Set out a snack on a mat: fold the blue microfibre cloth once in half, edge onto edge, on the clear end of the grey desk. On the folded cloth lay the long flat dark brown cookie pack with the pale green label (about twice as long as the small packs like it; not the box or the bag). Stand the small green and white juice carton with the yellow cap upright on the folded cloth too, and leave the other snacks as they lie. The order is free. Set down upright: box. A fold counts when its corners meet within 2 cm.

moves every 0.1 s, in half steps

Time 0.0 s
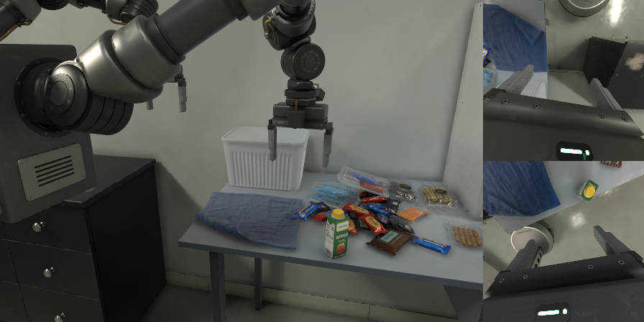C518 R531560429500600500591500459110e520467372 L442541498500600500409500541110e378456481

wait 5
R502500498
R506500492
R509500486502500500500
R515502479504500500500
R517504473e500510466
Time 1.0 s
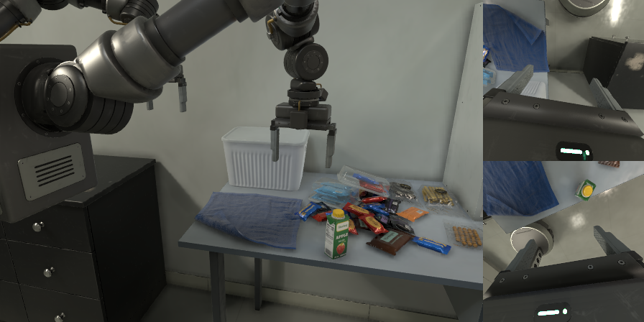C518 R533561427500600501591500459110e520469369 L442541498500600500409500541110e378456481

R521506469504498500500e498510462
R520508465504498500500e500514458
R522512461506498502500e502522450
R520518457506498502500
R520524455508496504500
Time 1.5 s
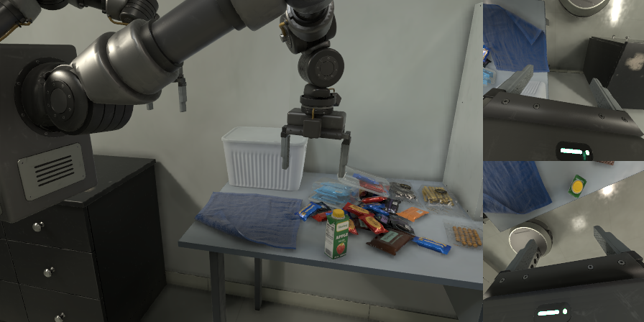C518 R538563418499600506592503460110e520473358 L442541498500600500409500541110e378456481

R516530455508492504500
R512536457508490506500
R504544462506488506500e506552452
R498550468508486506500e506560456
R493558476508482508500e510572461
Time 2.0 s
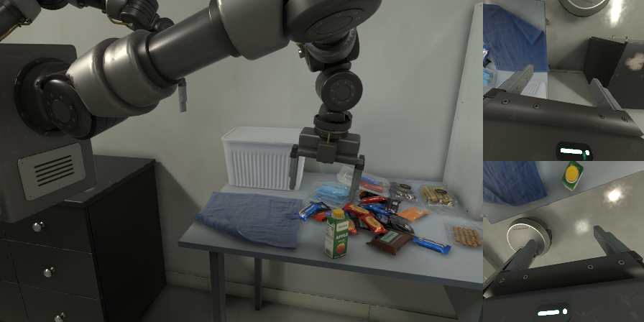C518 R540572409494599512594510469110e521485346 L442541498500600500409500541110e378456482

R487562485508478508500e511574469
R482566495508474508500e513576477
R476568505510472508500e513578489
R471568515510468508500e516580497
R465564526510464506500e516578507 L498500500
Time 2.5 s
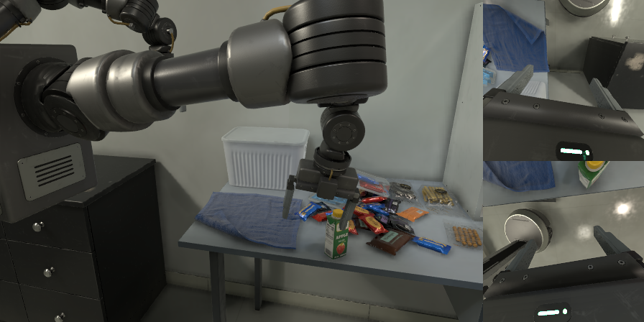C518 R536588408484597518598518491110e524503341 L442541498500600500409500541110e378456482

R462560534510460506500e517570523
R462558542510458504500e520564533
R462550548508454502500e520556543
R464542552508452498500
R467536554508450496500e521544553
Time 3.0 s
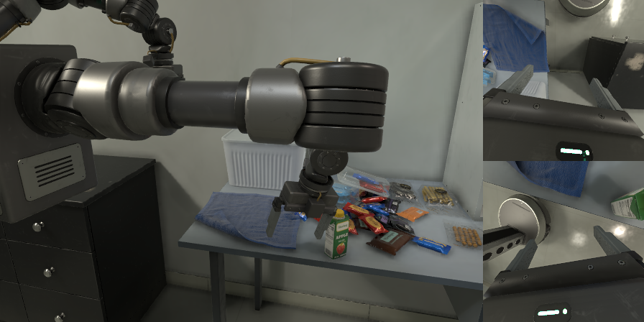C518 R527601418475595518594519527110e529518349 L442541498500600500409500541110e378456481

R471528554508450494500e519536557
R477520555508450492500e519524563
R482512551506450490500e517504567 Le500502502
R490506549503452488500e515494565
R496498544501452486500e513482565
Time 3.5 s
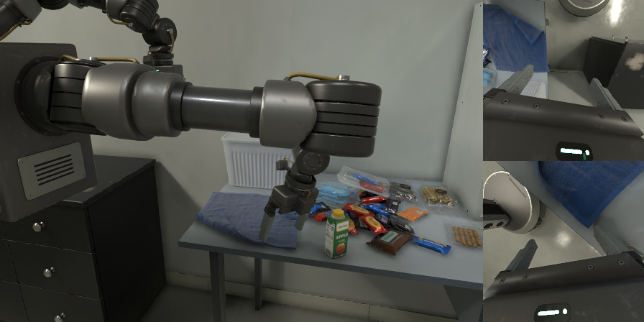C518 R522606430475596513576511564110e533522364 L442541498500600500409500541110e378456482

R502494538501454484500e513482563
R508490534501456484500e509474556
R511488529499460484500e505472552
R517484525499464482500e502470546
R521480523497468482500e502470542
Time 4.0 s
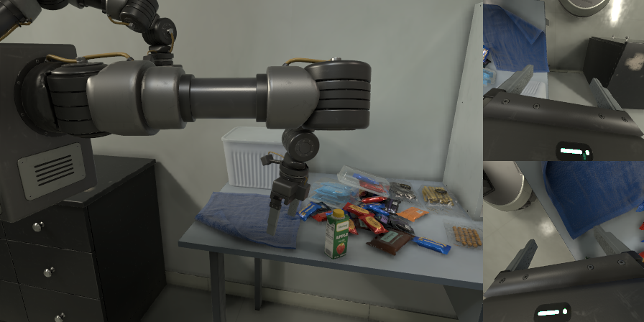C518 R524604438485599506551503586110e535517377 L442541498500600500409500541110e378456482

R521478517497470484500e500468536
R521480513497474486500e498472532
R521480511497478486500e499470522
R518482509497482488500e497474524
R516484507498486490500e497478520
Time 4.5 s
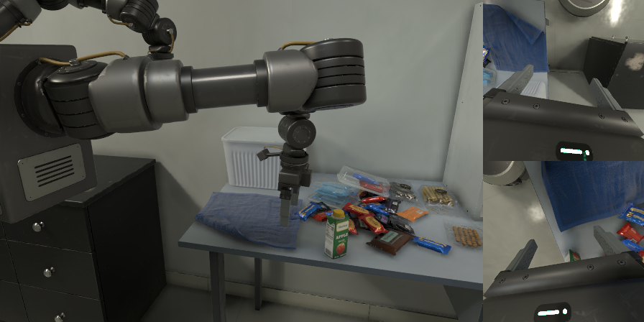C518 R529599442496600501532500595110e534510384 L442541498500600500409500541110e378457482

R512486505498490492500e499484512
R508492504498494494500e498488510
R504496500500496498500
hold
hold
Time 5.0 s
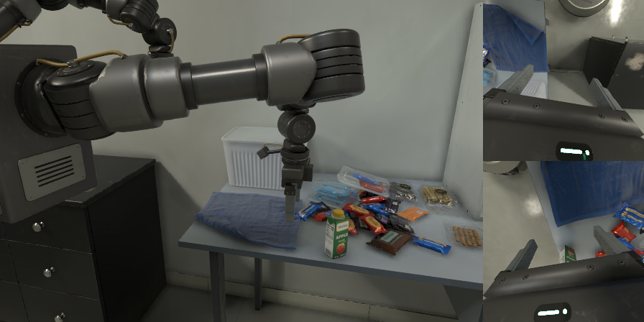C518 R531597442500600500526500597110e534507386 L442541498500600500409500541110e378457482

hold
R500500500500500500460 L502504500500496498460
R500500500500500498460 L506510498498490498460
R500502500498500498460 L510520494496480496460
R498504500 L516526491494474496460
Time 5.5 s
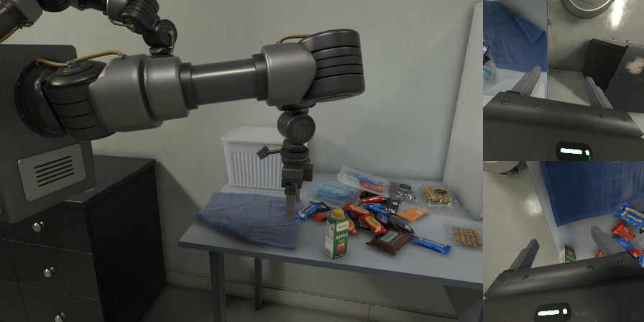C518 R531597442501600500526500597095e534507386 L443542497501600499407501535077e378458483

R498504500500500500460 L519534489494468494460
R498504502500500498460 L523538489492464492469
R500504500500500498460 L523538487492462492500
R500504500500500498466 L521538489492460492500
R498506500500500498500 L521538489492460492500
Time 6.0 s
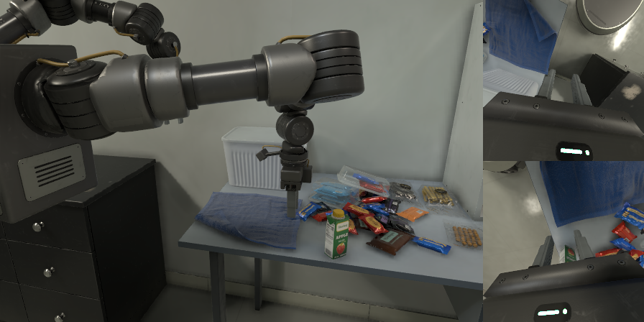C518 R531598442501600500526500596033e534507386 L448551495507600494401508507032e380466490

R498508500 L523540487492460492500
R498508500498500496500 L525538487492462492500
R500508500 L523538489492462492500
R498508500500500496500 L523538489492462492500
R498510500500500496500 L524540491494460492500
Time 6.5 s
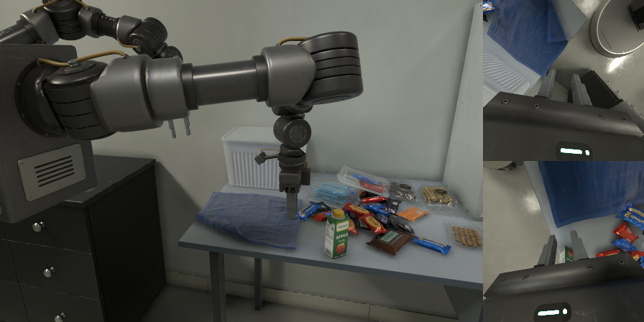C518 R531600442504600499526500596028e534508388 L454560492516598491404513474032e381475496

R498510500 L525540489494460492500
R500510500498500496500 L523538489492462492500
R500510500 L523538489492462492500
R498512500500500496500 L524538491492462492500
R496512500500500496500 L524538491492462492500
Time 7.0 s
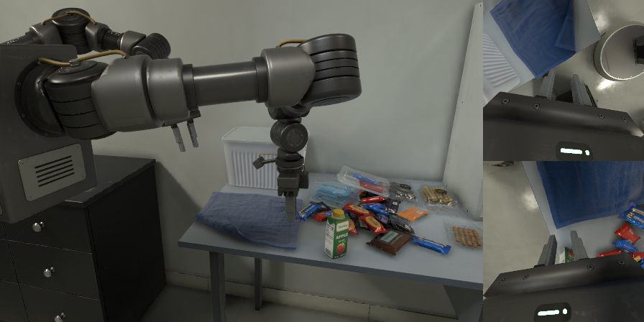C518 R530603442507600498526500596028e534509390 L460570489524597491418515445032e382485501

R498514500500500494500 L523538489492462492500
R498512502498500494500 L523538489492460492500
R498512500 L524540491492460492500
R498512500498500496500 L524538491492462492500
R498512500500500496500 L524538491494462492500
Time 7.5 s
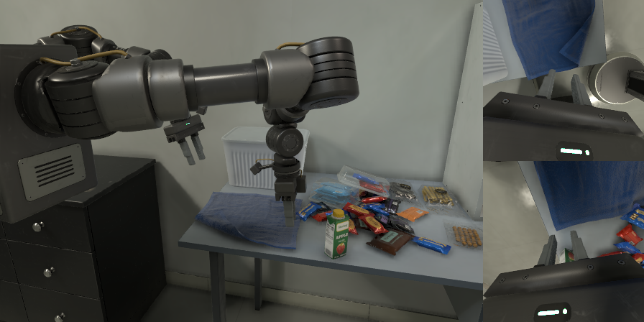C518 R530606443510599497526500596028e534510392 L466579487532594493441514421032e385495503

R498510500500500496500 L523538489494462492500
R498508500500500496500 L524538491492460492500
R498508500498500496500 L524538491492460492500
R498510500498500496500 L522538493492462492500
R500508500 L522540491494462492500
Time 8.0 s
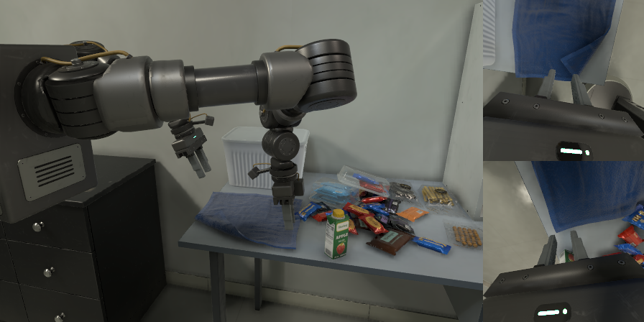C518 R530608443514599496526500596028e534511394 L471588485539592499470511405032e388506502

R500508500500500498500 L522538491492462492500
R500506500500500498500 L523538489492460492500
R498506500 L522538493492460492500
R498504500500500498500 L520542493494462492500
R498504500500500498500 L518546495494462494500
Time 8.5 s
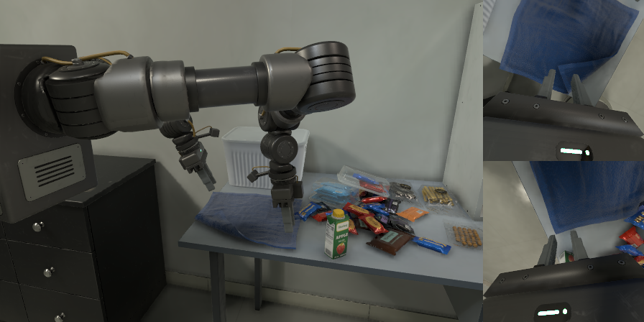C518 R530610443515599496526500596028e534512395 L477598483544590506502506400032e392516499

R498504500 L512552495494464494500
R500504500500500498500 L508556498494468494500
L502550500496476494500
R500502500 L500536502496484496500
L498518500498492498500
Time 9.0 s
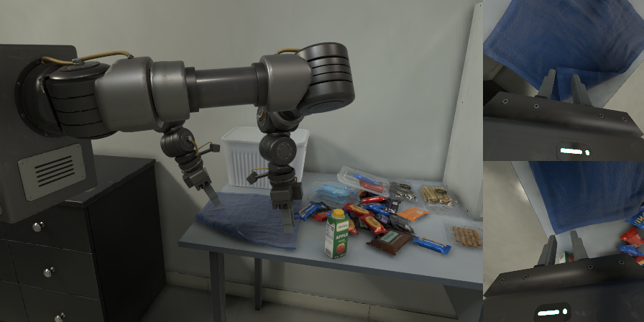C518 R530611443516599496526500596028e534512396 L478609482545588512526500403032e394527496

hold
hold
L500500498500500500500
hold
R498504500 L500504500
R500512498 L502514502
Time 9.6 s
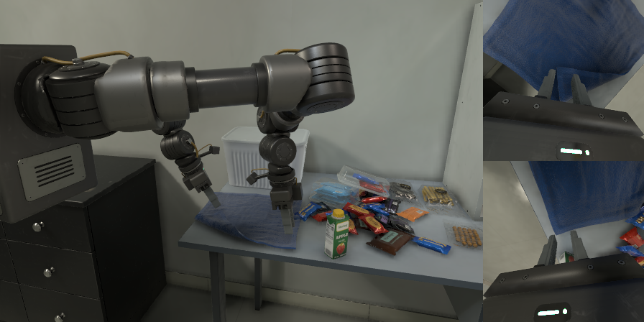C518 R529611443516599496526500596028e534512396 L478610482545588513527500404032e394528496

R502524498 L506524504
R504534496 L508534504
R504540496 L508538504
R502540498 L504536502
R500534498e500528504 L502528502e500514494
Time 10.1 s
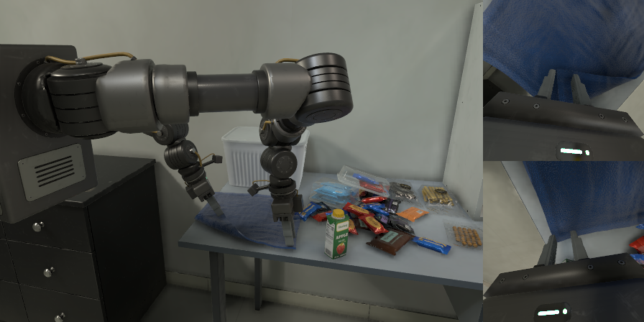C518 R530620442516599496526500596028e534516397 L480618483545588513527500404032e395533494

R500526500 L498524500e502514494
R500516498 L498516500
R500508500 L500508500
hold
hold
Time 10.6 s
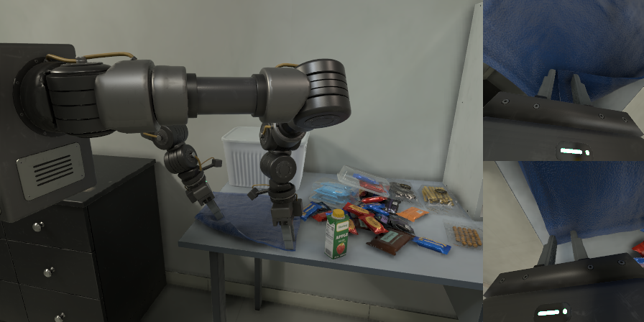C518 R530622442517599496526500596028e534519398 L480621483545588513527500404032e395535493

R502506502498500500490 L500500498500500500490
R502506504500500500490 L502498494500500500490
R502506506500500500490 L504498492500500500490
R502506506500500500490 L504500492500500502490
R502506506500500500491 L504500492500500502490
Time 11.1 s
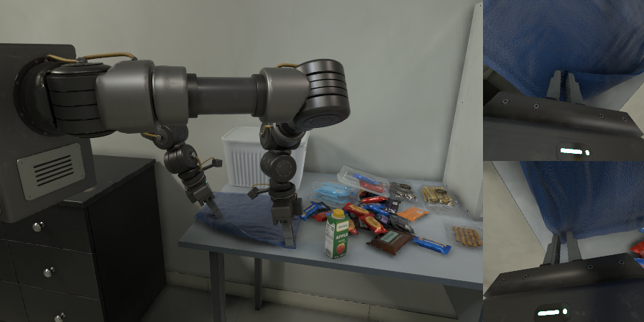C518 R530622443517599496526500596009e533519398 L480620481545588513527500404012e395534492

R504506506500500500493 L504500492500500500494e502512496
R504506506 L504500492500500500494e498516498
R502506508 L502502492e498516498
R502504506 L502500496e500508498
R502502504 L502498498e500502500
